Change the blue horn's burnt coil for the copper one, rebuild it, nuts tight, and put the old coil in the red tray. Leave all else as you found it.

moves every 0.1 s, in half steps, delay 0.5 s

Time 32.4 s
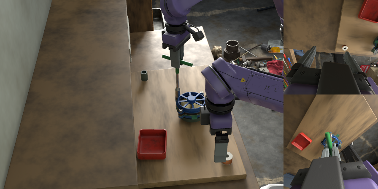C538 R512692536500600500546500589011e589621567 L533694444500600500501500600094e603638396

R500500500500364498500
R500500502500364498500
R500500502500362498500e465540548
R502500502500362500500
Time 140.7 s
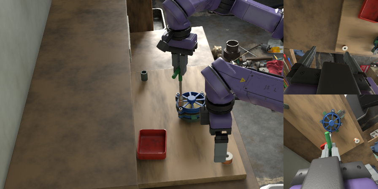C538 R514685515500600500587500452011e554657583 L533694444500600500501500600094e603638396

R541488553488542502500
R545490554489544504500
R549494551489544504500
R549498551491544504500e548502578
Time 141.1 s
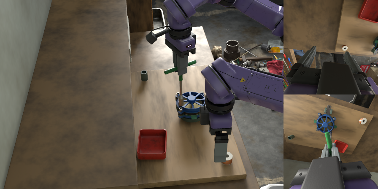C538 R514684516499600500542500409011e558650585 L533694444500600500501500600094e603638396

R551500551489544504500
R551502551491544506500
R553504551491544508500
R554508548491544508500
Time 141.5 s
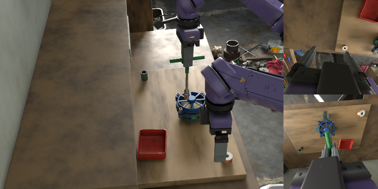C538 R520683524496600493515494401011e564648598 L533694444500600500501500600094e602638396

R552510545491544508500
R544512536493538507500
R534510526495530505500
R519508515
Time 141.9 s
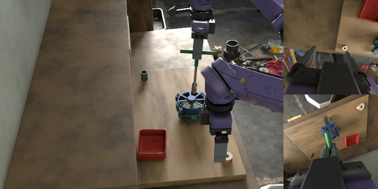C538 R529683533490599488488487402011e573648611 L533694444500600500501500600094e603638396

hold
R502500500500502500500
hold
hold
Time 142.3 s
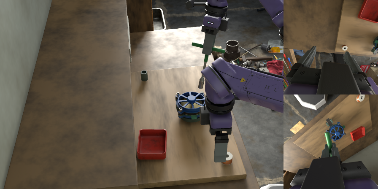C538 R538685541481597486464480409011e584650622 L533694444500600500501500600094e603638396

R502512502
R502524502
R502532502
R500526500
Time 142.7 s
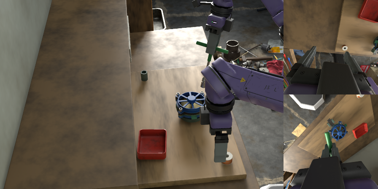C538 R540686543480597487457479412011e586650624 L533694444500600500501500600094e603638396

R498514498
R495506495e489508498
R491500494e487504494
R486500491500500498500
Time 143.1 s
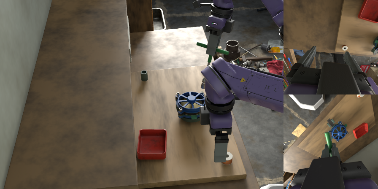C538 R541688543479597487457479412011e586651625 L533694444500600500501500600094e603638396

R482500489503500493500
R479498486507500486500
R476496482511500484500
R474494481513500481500
